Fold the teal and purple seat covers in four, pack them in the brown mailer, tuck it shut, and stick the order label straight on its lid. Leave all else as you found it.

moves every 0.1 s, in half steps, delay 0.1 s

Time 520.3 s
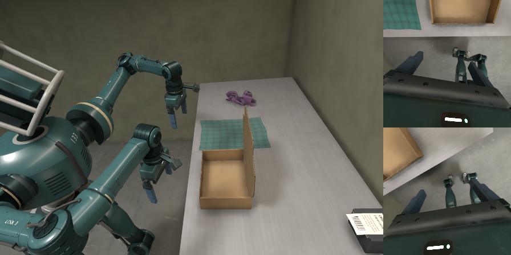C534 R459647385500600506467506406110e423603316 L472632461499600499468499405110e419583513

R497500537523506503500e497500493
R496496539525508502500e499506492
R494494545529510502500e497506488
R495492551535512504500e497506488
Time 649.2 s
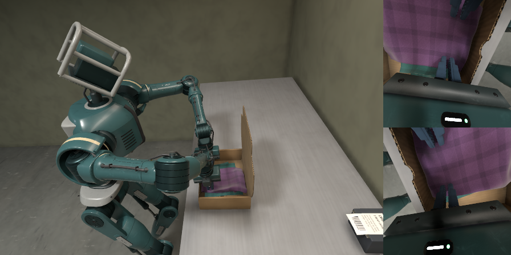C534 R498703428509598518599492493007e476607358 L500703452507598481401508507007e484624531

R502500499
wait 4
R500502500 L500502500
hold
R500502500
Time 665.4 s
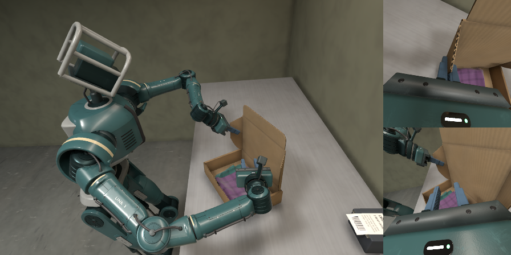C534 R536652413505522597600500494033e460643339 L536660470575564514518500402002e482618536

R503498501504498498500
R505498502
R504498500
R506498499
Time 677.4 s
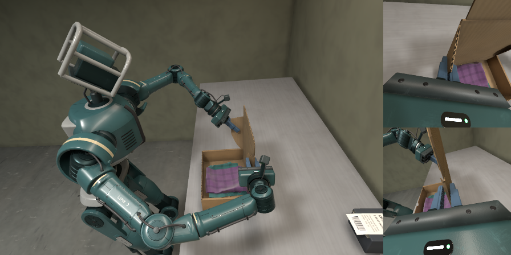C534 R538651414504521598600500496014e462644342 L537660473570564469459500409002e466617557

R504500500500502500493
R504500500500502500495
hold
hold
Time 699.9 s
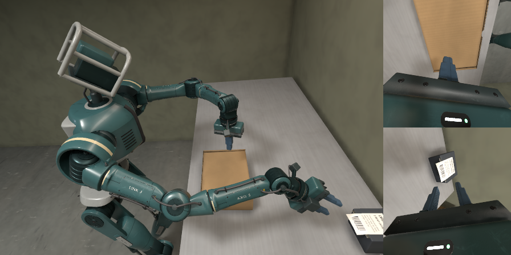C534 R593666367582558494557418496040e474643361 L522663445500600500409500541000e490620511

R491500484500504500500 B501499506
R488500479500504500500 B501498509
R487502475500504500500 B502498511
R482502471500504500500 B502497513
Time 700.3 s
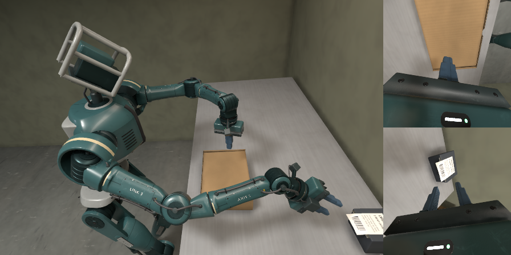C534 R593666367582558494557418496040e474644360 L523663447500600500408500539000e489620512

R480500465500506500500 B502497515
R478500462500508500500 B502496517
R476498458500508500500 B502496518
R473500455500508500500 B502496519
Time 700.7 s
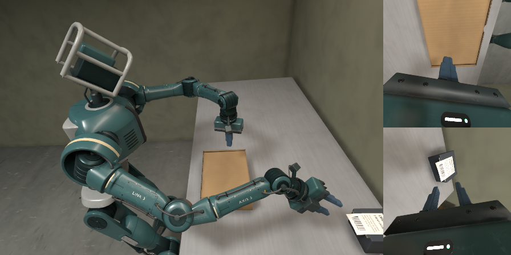C534 R593665367582557494557418496040e475647356 L523663451500600500406500534000e486620515

R471500452500508500500 B503496521
R471500450500508500500 B503495522
R470500448500508500500 B503495523
R469502446500510500500 B503495523
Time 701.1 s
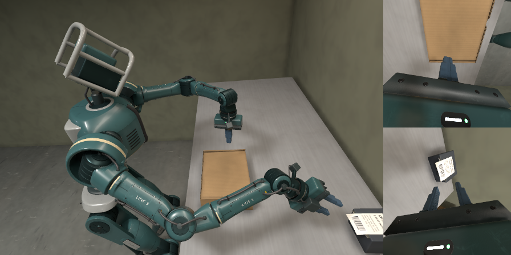C534 R593666367582557494557418496040e477649351 L523663458500600500404500528000e483620518

R470500448500510500500 B503495523
R470500448500510500500 B503495523
R470500448500508500500 B503495523
R471500450500508500500 B503496522
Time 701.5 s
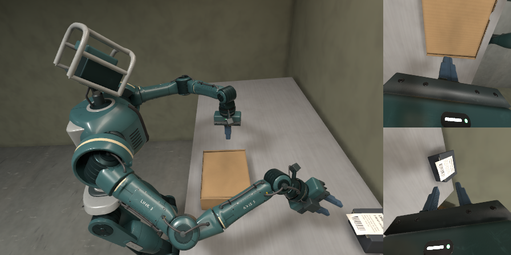C534 R593665366582557494557418495040e478651346 L523663464500600500402500521000e479620522

R472500453500508500500 B502496521
R473500455500508500500 B502496520
R476500456500508500500 B502496519
R477500460500508500500 B502496517
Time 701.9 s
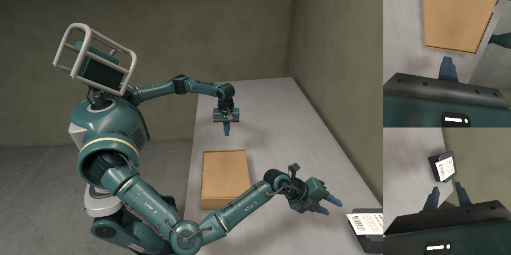C534 R593666367582557494557418496040e480652342 L523663470500600500401500515000e474620525

R481500467498506501500 B502497515
R482500471500506500500 B502497513
R487502475 B502497511
R490500483500502500500 B501498509
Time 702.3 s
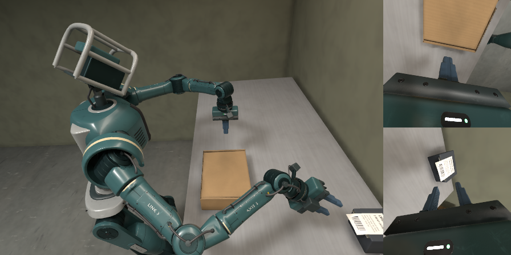C534 R593666367582557494557418496040e482652339 L522663475500600500401500511000e471620527

R493500485 B501499506
R495500494500502500500 B500500504
R498500496
hold
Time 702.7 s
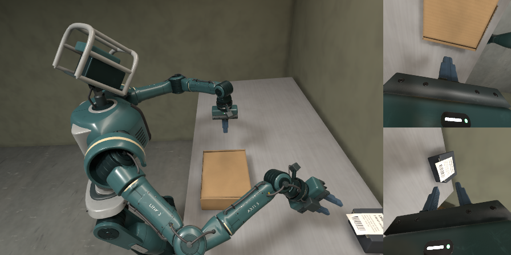C534 R593666367582557494557418496040e482652337 L522663476500600500400500509000e470620528

hold
hold
hold
R508518503499500494500
R520540504498500486500
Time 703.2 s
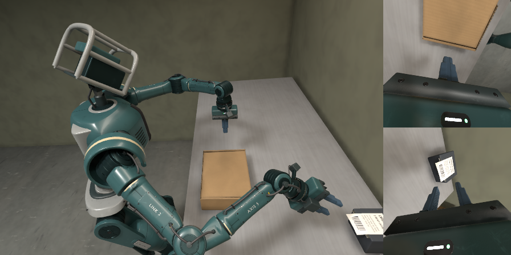C534 R593666367582557494557418496040e482652337 L522663476500600500400500509000e469620528

R528560505498500481500
R536566501499500478500
R542566501499500478500
R548558498498500481500
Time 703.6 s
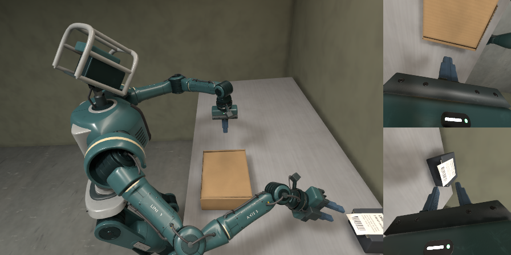C534 R599677367589546493546411496040e481659342 L522663476500600500400500509000e469620528

R548544496498500486500
R547526496500500489500
R540514497
R534508498498500496500
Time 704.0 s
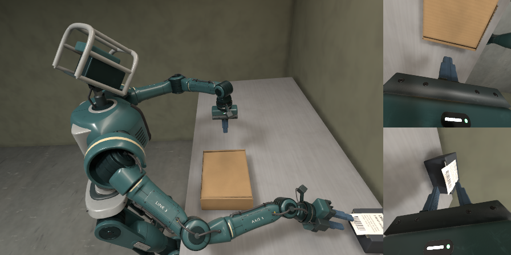C534 R609687367593536493536407497040e485662352 L522663476500600500400500509000e470620528

R521504497
hold
hold
hold
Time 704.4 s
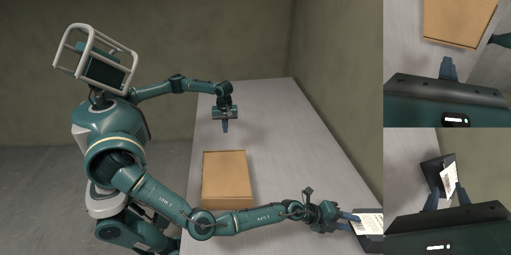C534 R614688367594534493534406498040e489660357 L522663476500600500400500509000e469620528

R506500499503502501460
R510500498
R509500500
hold
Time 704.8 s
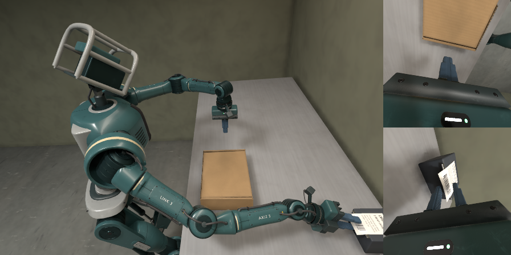C534 R615688366593535492535406497023e490659358 L522663476500600500400500509000e469620528

hold
hold
hold
hold
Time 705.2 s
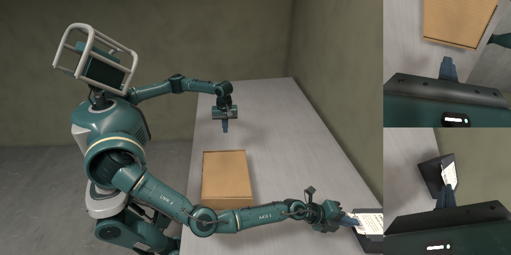C534 R616688367594534493534406497000e491659359 L522663476500600500400500509000e469620528

hold
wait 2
R501490497501500506500
R503478497500500513500
R509462496499500512500
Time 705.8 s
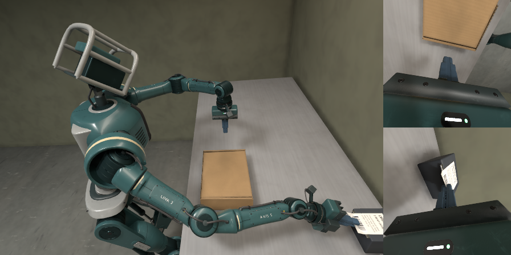C534 R616686367592539493539408497000e492657357 L522663476500600500400500509000e469620528

R518450496500500509500
R522442495
R523426496
R516430497
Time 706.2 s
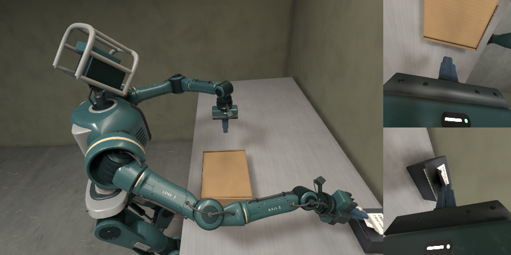C534 R620677366590543493543410497000e495650358 L522663476500600500400500509000e470620528

R506428499
R483426512
R462436528
R437462546
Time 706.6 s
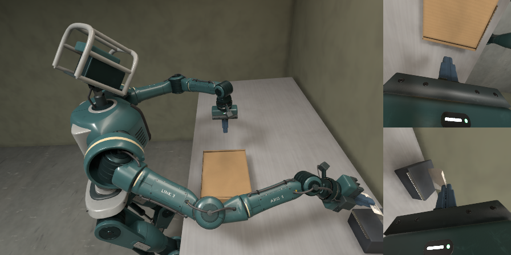C534 R617659369590542493542409497000e495646353 L522663476500600500400500509000e469620528

R418488561
R409502570
R410502572
R410502572
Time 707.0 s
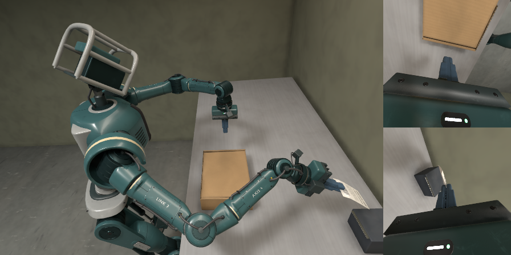C534 R600658381590542493542409497000e489652347 L522663476500600500400500509000e469620528

R409504570
R409504570
R408504573
R408504573
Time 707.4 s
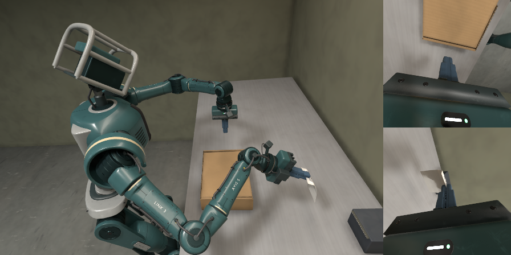C534 R577658398590542493542409497000e484659346 L522663476500600500400500509000e469620528

R410504572
R410504572
R407502575
R408502573e504524548
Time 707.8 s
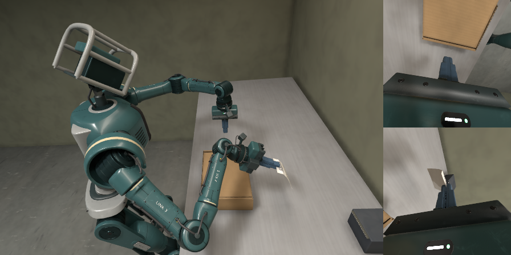C534 R560658411590542493542409497000e483664350 L522663476500600500400500509000e470620528

R408504573e507522554
R411502571
R416502567
R424502561
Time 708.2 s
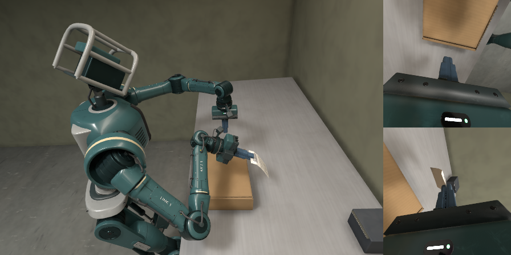C534 R540658425590542493542409497000e484669361 L522663476500600500400500509000e469620528

R437502550500502500500
R451502538
R466502526
R482500515
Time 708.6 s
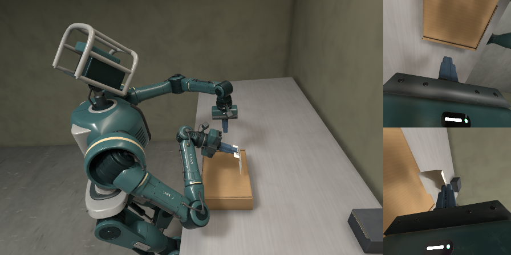C534 R527658435590542492542409496000e483673373 L522663476500600500400500509000e469620528

hold
hold
hold
R500502500
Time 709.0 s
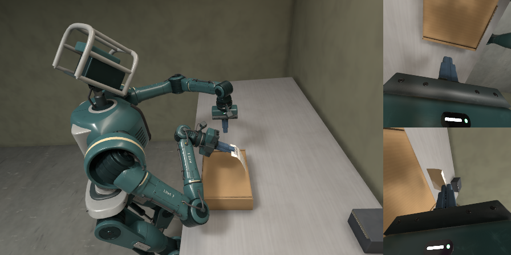C534 R526658436590542492542409496000e483673376 L522663476500600500400500509000e470620528

Re496494495 L500502500e500496500
R500502500e492488493 Le498492501
Re489482490 Le498488501
Re487480486 Le498486501
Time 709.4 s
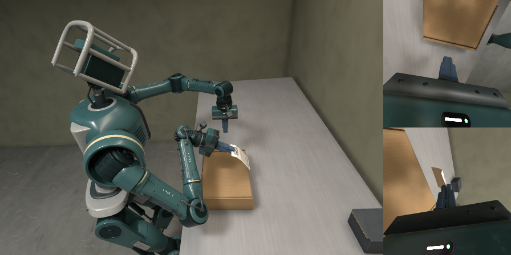C534 R526658436590542492542409496000e483672375 L522663476500600500400500509000e469619528

Re486476484 Le498482501
Re484474485 Le498482501
Re485472487 Le498482501
Re486472489 Le498482501
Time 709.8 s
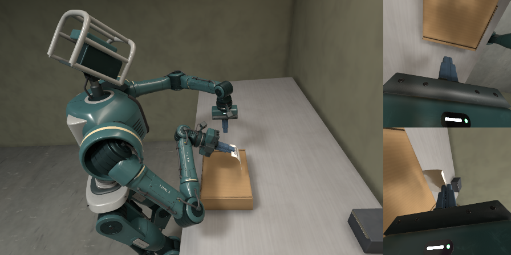C534 R526658436590542492542409496000e479665371 L522663476500600500400500509000e469614529

Re489476490 L500500500e498484501
R500500500e490480492 Le498486501
Re493486494 L500498500
R500498500
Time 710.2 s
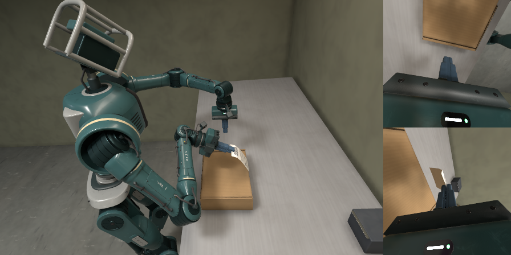C534 R526658436590542492542409496000e477660370 L522663476500600500400500509000e469611529

hold
hold
hold
R486508504 L498500496
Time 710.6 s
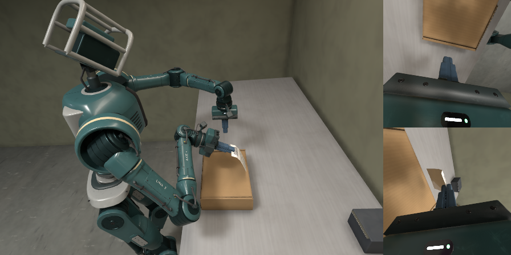C534 R526658436590542492542409496000e477660369 L522663476500600500400500509000e469611529

R474518505 L498504495
R469522505500498500500 L497506493
R469520505e473516503 L497504493
R472520506e468520506 L497504493
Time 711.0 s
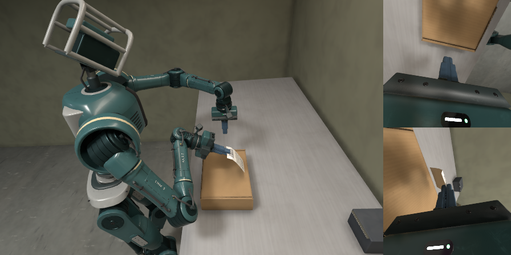C534 R520663437590542493542409497000e473663370 L521664475500600500400500509000e469612528

R476516504e472518506 L496502495
R486510502e484512503 L498502496
hold
hold
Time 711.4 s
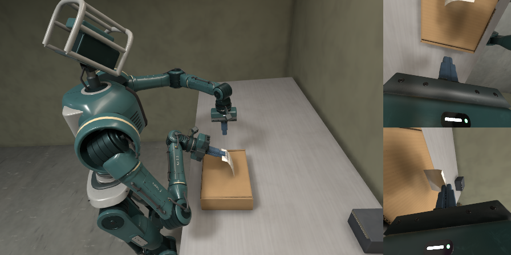C534 R516665438590542493542409496000e469666371 L521664474500600500400500509000e469612528

hold
R517500499 L500500500
R530504498 L499502498
R521516497 L499508494
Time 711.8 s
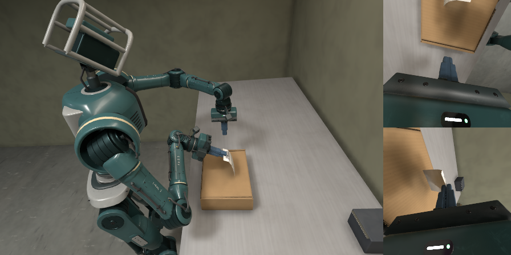C534 R519665438590542493542409496000e469666370 L521664474500600500400500509000e469612528

R504528498499500498500 L500512489499500498500
R483536501 L498516481
R467538504498500496500 L497522473
R462534504499500494500 L494526463
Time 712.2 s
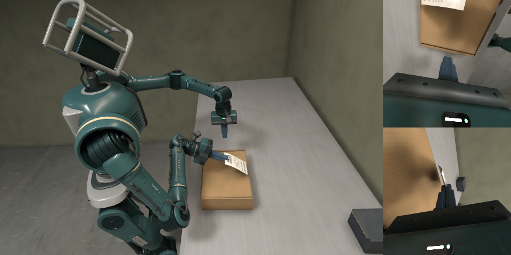C534 R518671438591541492541409497000e468666369 L520667471500600500400501509000e469613526

R466530502500500491500 L491528456
R470528502499500492500 L490530450
R474528501499500492500 L490528450
R478526501499500494500 L489522452
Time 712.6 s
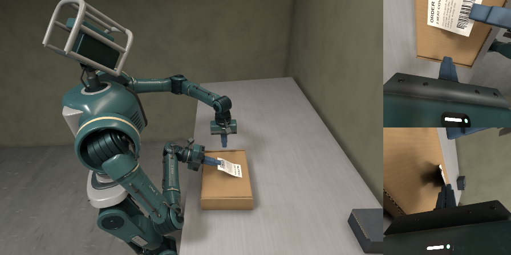C534 R511678438593536492535407498000e462669368 L519674461500600500400500509000e471617520

R481522502499500494500 L487520453
R486520502499500494500 L487518453
R487520501501498493500 L486516454
R487518501499498492500 L486516454
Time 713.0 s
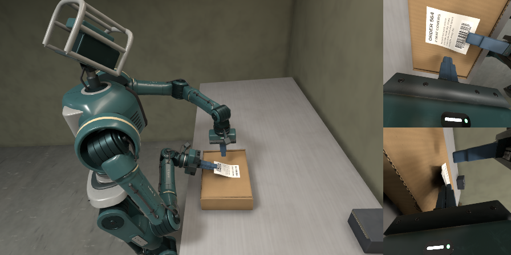C534 R507683439595531492530405498000e459670368 L516678450500600500400500509000e473620513

R489516500499500494500 L487518457
R492512501500500496500 L490524463e503506472
R496508500 L490530469
L491534476
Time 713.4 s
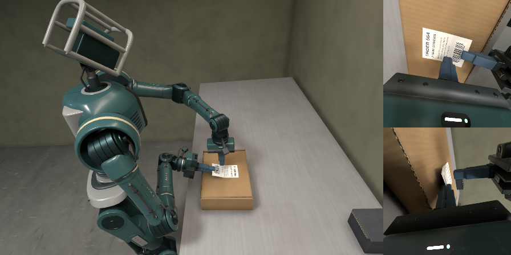C534 R505686439596526492526403498000e457671368 L513684441500600500400500508000e474622504

R500502500 L492532482
L496520491
hold
L500500500
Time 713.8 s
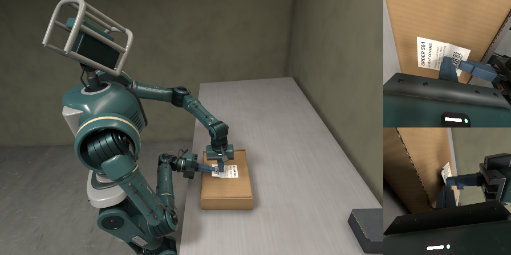C534 R505686439596526492526404498000e457671368 L512688438500600500400500508000e473625502

hold
hold
L499502498
L499504498
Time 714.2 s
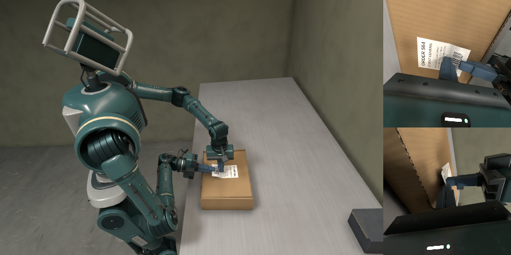C534 R505686439596526492526404498000e457671368 L512688438500600500400500508000e473625502

hold
L497504499
hold
L500504500
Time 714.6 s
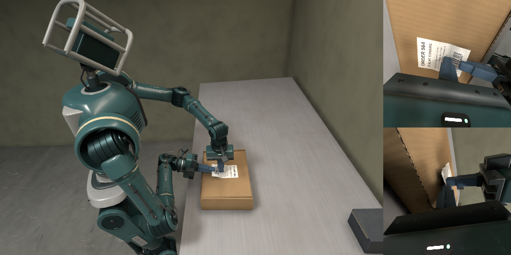C534 R505686439596526492526404498000e457671368 L512688438500600500400500508000e473625502

L511504500
L523504498
L531504497
L533500496
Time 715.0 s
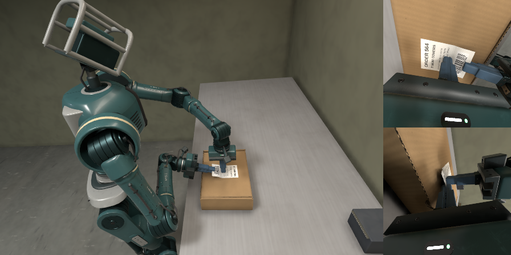C534 R505686439596526492526404498000e457671368 L515689438500600500400500508000e473625500

L534500498
L537504499
L536504497
L534504498
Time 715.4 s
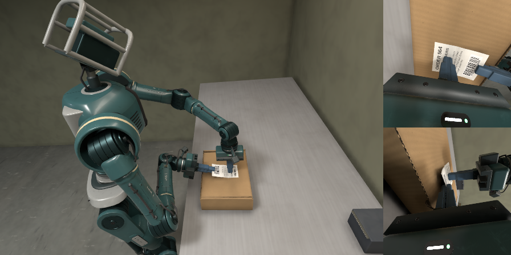C534 R505686439596526492526403498000e457671368 L523689437500600500400500509000e474624494

L524504500
hold
hold
hold
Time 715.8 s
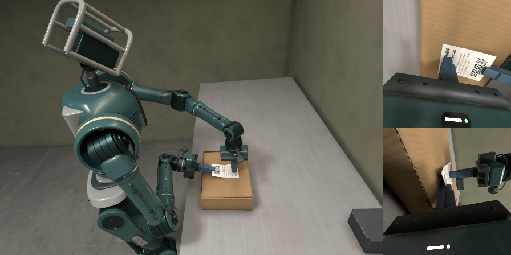C534 R505686439596526492526403498000e457671368 L526689437500600499400500509000e474623490

R498500501500502500516
hold
hold
hold
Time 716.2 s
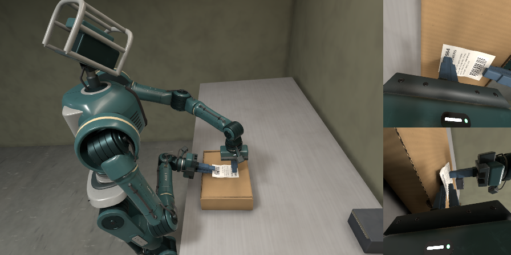C534 R505686439596526492526403497013e457671368 L526689437500600499400500509000e474623490

R499504498498500501500
hold
R489502500
R470496502e475510503
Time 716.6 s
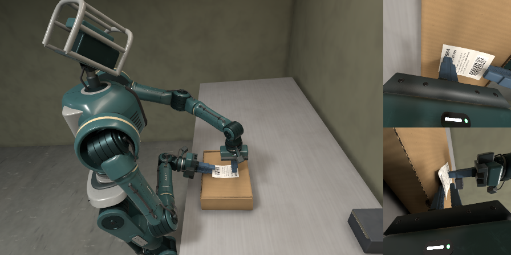C534 R505686439596525492525403498015e457671368 L526689437500600499400500509000e474623490

R455492498e454516497 L500502500
R455484488e462510489 L498500501
R469484466e494494468 L492492501
R491488436e518478437 L487480501
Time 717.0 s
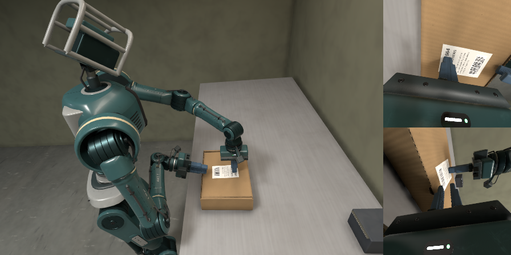C534 R496683437596526492526403498016e450673367 L526689437500600500400500508000e474623490

R509490414 L483474501
R518488408e495464406 L475478503
R525486410500500500500e477462407 L464486503
R535484412e485452408 L452492504
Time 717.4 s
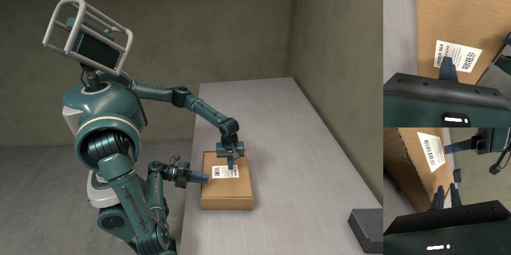C534 R498681419596526492526403498016e452667351 L521684438501600500400501508000e475622495

R540482414e503440415 L444500503
R544480412e513430417 L443502504
R542480417 L449506503
R537480432 L466510502
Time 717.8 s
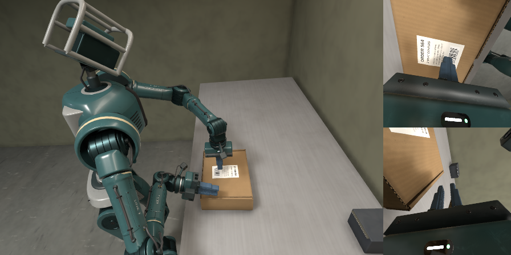C534 R508676397596526492526403498016e452650327 L508684439501600500400501508000e473624505

R535482442 L481514502
R534482449 L489518500
R528484456 L494518501
R525486462 L494516501
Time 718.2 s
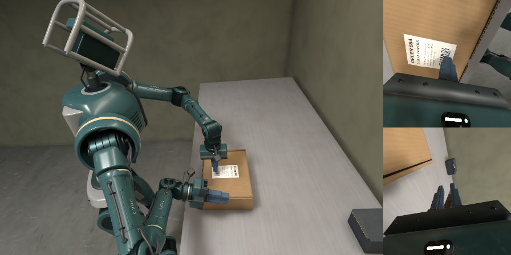C534 R515672386596526492526403498016e453638319 L505688439500600500400500509000e472627506

R516490473 L496510502
R508494488
L500502500
hold
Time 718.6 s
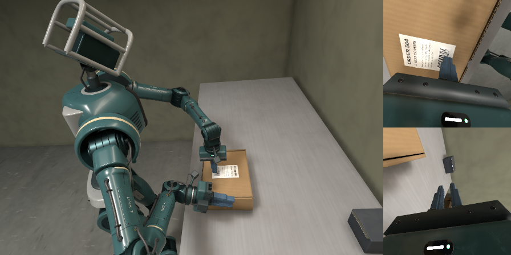C534 R517671383596526492526403498016e453633316 L505689439500600500400500508000e472627506

L500500500
L500500500
L500502500
L500506500
L500506500
L500506500
